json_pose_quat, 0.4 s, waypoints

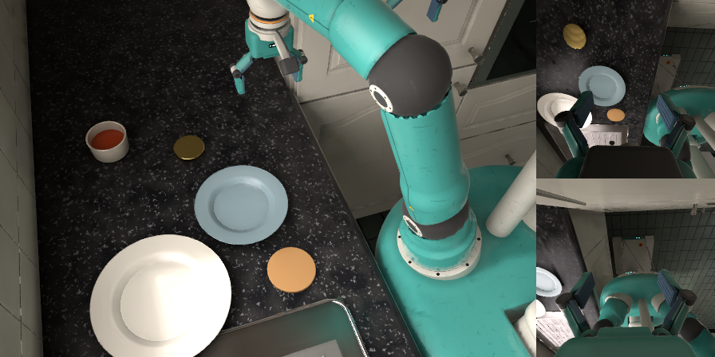R 430 84 232, 0 0 -100, 0 -100 0, 96. L 357 401 222, 0 0 -100, 0 -100 0, 96. Camera -282 608 859, 55 -18 -81, -30 -95 1
{"right": {"position": [0.430, 0.084, 0.232], "rotation": [0.000, -1.000, 0.000, 0.000], "gripper": 0.096}, "left": {"position": [0.357, 0.401, 0.222], "rotation": [0.000, 1.000, 0.000, 0.001], "gripper": 0.096}}

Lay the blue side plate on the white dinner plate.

{"right": {"position": [0.431, 0.073, 0.232]}, "left": {"position": [0.355, 0.400, 0.216], "rotation": [-0.019, 1.000, 0.004, -0.002], "gripper": 0.056}}
